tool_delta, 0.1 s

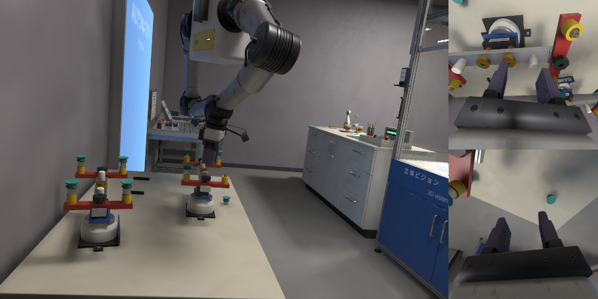R -24 236 1393, 0 100 0, -72 0 69, 49. L -25 232 1089, -9 100 1, -15 -1 -99, 49. Base. Camera 439, 2 18 98, 100 -10 0

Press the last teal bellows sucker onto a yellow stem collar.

R475540529500500500500 L526460522500496500500 B500500500
